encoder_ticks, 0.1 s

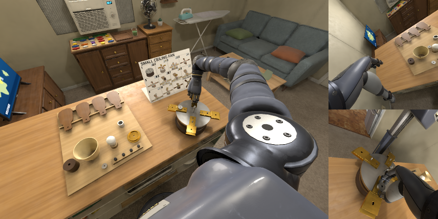R joints 71 63 -96 45 -61 100 29, 413 -555 140, -1 0 -100, -63 78 0, 19, tips 13 28 124, 24 62 125, 6 62 125, -10 43 56, -22 42 51. L joints 66 94 -38 138 86 -82 46, 381 332 432, 0 0 -100, -100 0 0, 96, tips 15 12 123, 21 -106 124, 4 -106 125, -13 -107 122, -28 -104 102. Torso joints 867. Base. Head -40 50. Camera 110 -49 715, 49 -41 -77, -64 -77 0
2852,2765,952,2557,1357,3182,2379,19,13,28,124,24,62,125,6,62,125,-10,43,56,-22,42,51,2804,3115,1615,3621,3024,1116,2577,96,15,12,123,21,-106,124,4,-106,125,-13,-107,122,-28,-104,102,867,0,0,2048,1595,2622

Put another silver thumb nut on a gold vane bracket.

2809,2840,995,2606,1469,3076,2593,4,18,48,119,22,52,122,6,56,122,-10,43,56,-21,42,51,2805,3117,1615,3622,3025,1117,2577,96,15,12,123,21,-106,124,4,-106,125,-13,-107,122,-28,-104,102,867,0,0,2048,1595,2622
